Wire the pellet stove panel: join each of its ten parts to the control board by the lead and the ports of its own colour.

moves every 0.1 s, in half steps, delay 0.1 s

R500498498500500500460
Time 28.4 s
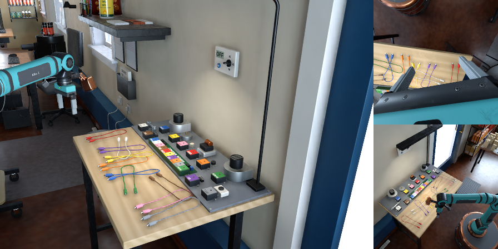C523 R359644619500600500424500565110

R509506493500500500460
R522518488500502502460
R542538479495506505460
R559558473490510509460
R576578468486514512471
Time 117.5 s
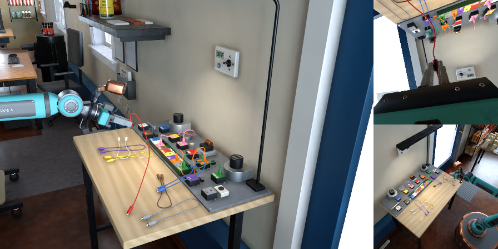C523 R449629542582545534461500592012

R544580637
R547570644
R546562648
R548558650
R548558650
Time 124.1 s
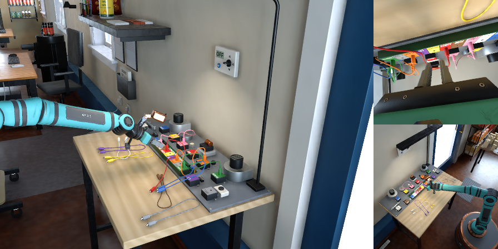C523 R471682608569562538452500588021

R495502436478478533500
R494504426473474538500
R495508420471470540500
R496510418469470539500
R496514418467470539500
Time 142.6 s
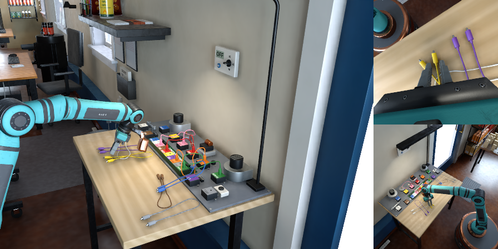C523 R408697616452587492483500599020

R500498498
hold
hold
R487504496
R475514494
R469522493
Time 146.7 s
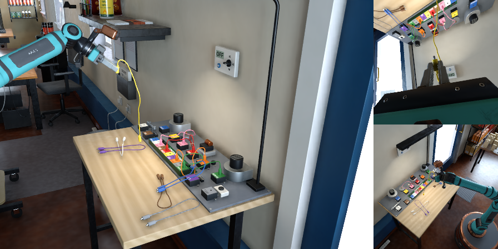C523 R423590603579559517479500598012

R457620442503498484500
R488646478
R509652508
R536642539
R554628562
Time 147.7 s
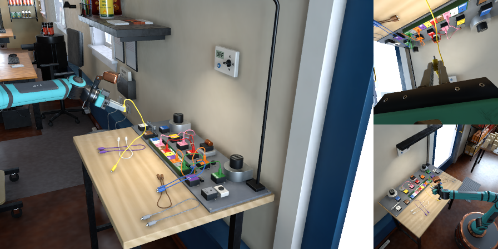C523 R431638610586547519478501598012

R601552610
R601550612
R603548613
R603550611
R601550610
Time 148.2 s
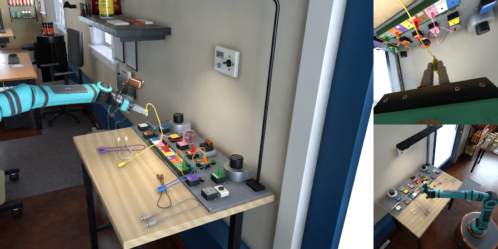C523 R453650634586547519478501598012

R599554610
R598560608
R596570603
R589578596
R567582572
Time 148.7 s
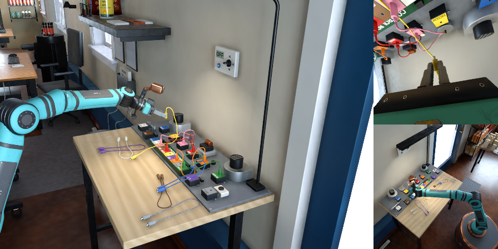C523 R476663658586547519478501598012

R543578546
R519558521
R507536507
R500518500
hold
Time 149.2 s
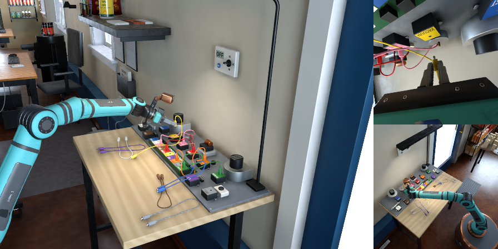C523 R486679669586547519478500598012

R498498498
hold
hold
R498512498
R498526498502498500500
R498540498
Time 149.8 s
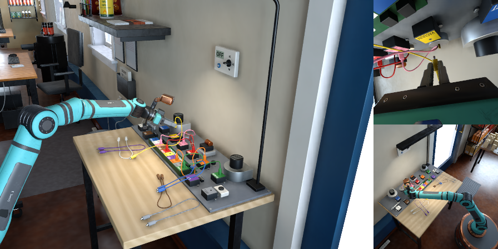C523 R485680669586547519478500598012

R500542498
R500534500
R498528498
R498520498
R498514498
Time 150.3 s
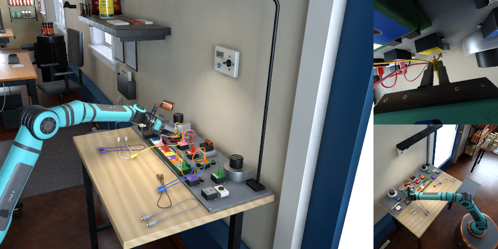C523 R486689669586547520477500597012

R500510498
R500508498
R500508500
hold
R500504500500500500500
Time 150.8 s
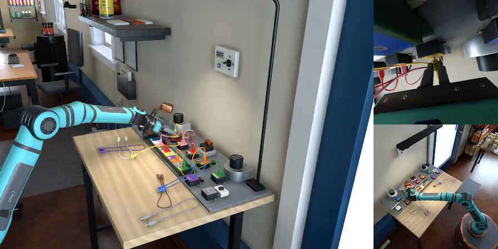C523 R485691668586546520477500597012

hold
hold
R500510500
R502514498
R502520498
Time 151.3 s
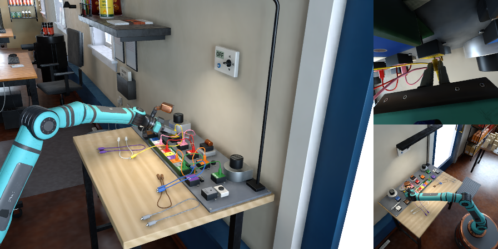C523 R485691668587546520477500597012

R502522498
R502522500
R502518500
R500504500
R500496498
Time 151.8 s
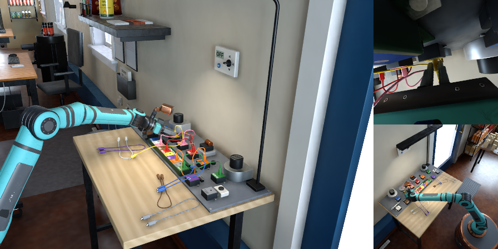C523 R485693668587545520477500597012

R498494498
hold
hold
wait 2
R498494498500500500510
R498494498500500500508
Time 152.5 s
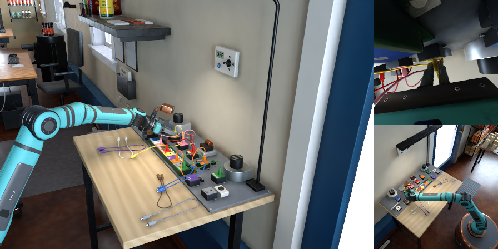C523 R485693668586547520477500597012

hold
hold
R492490497
R479472492
R467456480499496504500
R459444467498488512500
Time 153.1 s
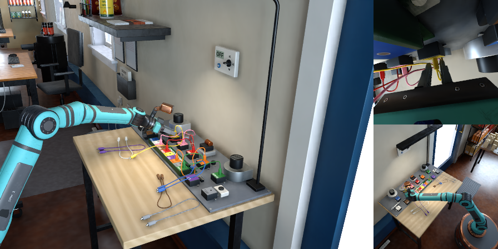C523 R485692668586547520477500597020

R461446453494480523500
R468456450488470533500
R474468451485466538500
R478474452483462540500
R476474451481462541500
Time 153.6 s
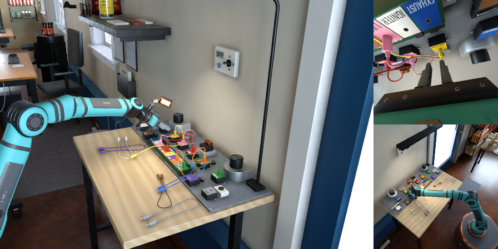C523 R477682660573562529463500593020

R476476449477460539500
R474478451475460538500
R474482449474460536500
R474482449472460536500
R476484447470462533500
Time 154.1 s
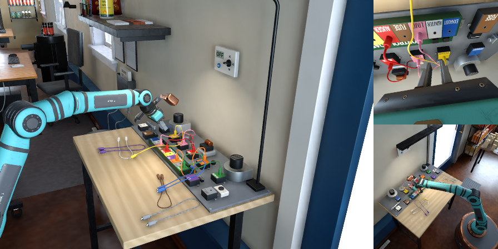C523 R472677649542584534438500578020

R477484445468462531500
R479486444465462529500
R479488444463462526500
R479490444461462526500
R479490444460462524500
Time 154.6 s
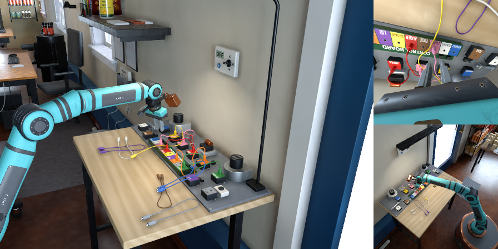C523 R467674638513597520418500557020

R479490444458462519500
R479490444457462517500
R477492441457462515500
R479494442460466511500
R479496442466474509500
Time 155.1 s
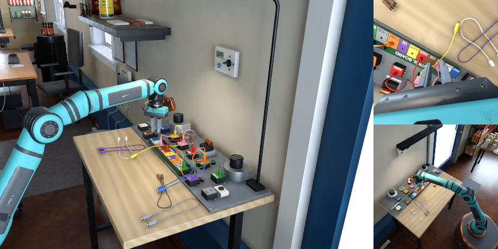C523 R463673627498600495406499534020

R482498448477482504500
R485500459
R490502474494496501500
R494500487
hold
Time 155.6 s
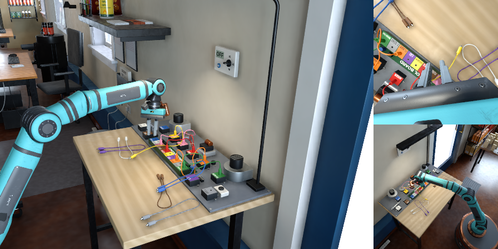C523 R459673616495597476402499518020

hold
hold
R486510502500502498500
R470524507498506498500
R449544516498512498500
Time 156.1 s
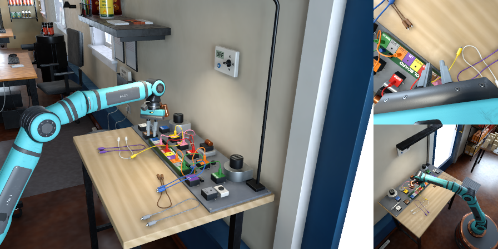C523 R458674616495597475402499518020

R432560521496518499500
R418576527496524499500
R414582526496526501500
R423578524498522502500
R440566516498516502500
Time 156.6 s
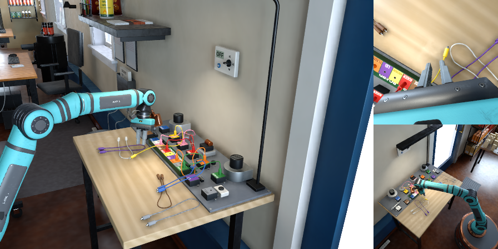C523 R445687620492596473405501531020

R462548508500510500500
R480530501
hold
R496504497
hold
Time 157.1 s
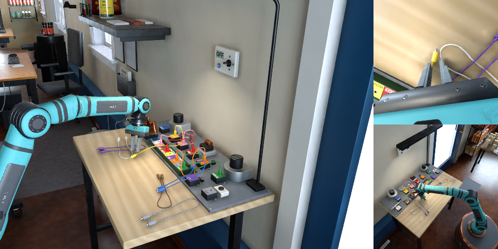C523 R436698623489596473408501538020

hold
hold
R496502487502504500507
R492510476504508499500
R491518470506510499500
R492524474504508499500
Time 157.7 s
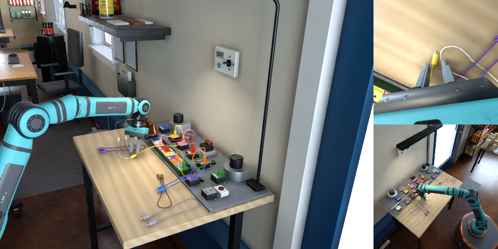C523 R435699620489596475409500541027

R495524483502506498500
R495518491
R497508495
hold
hold
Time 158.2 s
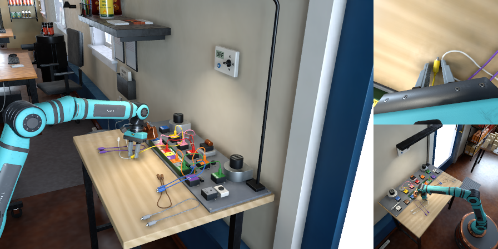C523 R435704618489597476410500544027

R498498500502500500473
hold
hold
hold
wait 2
R504478503
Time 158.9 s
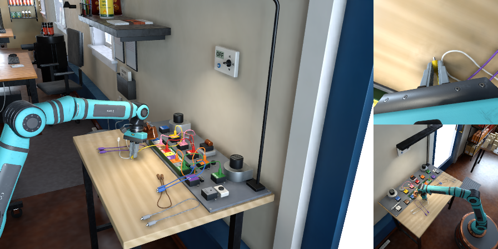C523 R435704618489597477410500544012

R509454506
R519420505507500495500
R530394503518500491500
R540370501529500487500
R549356496538500482500
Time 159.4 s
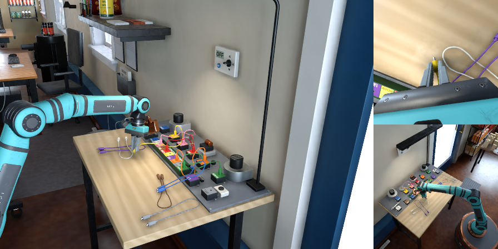C523 R438693619491598481410500544012

R554352493542500479500
R556350493546500477500
R562350492546500477500
R568352493546502477500
R580356495546502477500
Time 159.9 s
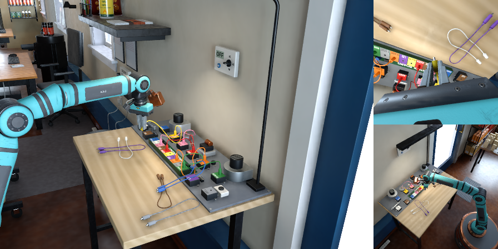C523 R449662618505599511410500544012

R593366499547502475500
R614394509547500475500
R633426516547500475500
R644478522547500475500
R640526526546502477500
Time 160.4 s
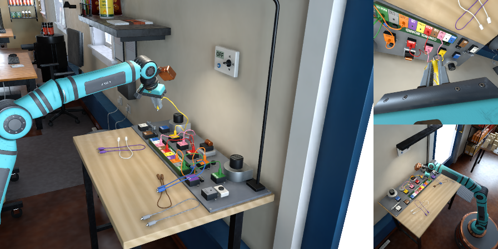C523 R471635618522587544411500545012

R616574522546502477500
R584610516544502477500
R542630505542500477500
R507636493540500478500
R473634477533502483500
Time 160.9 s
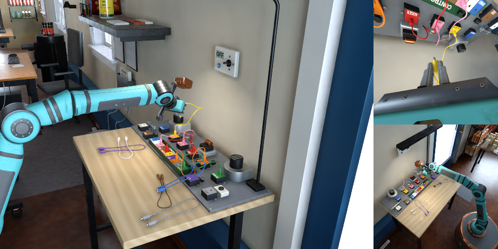C523 R494650623535563569411500545012

R451628465524502488500
R438606461513502492500
R439584465
R451554476
R468532485
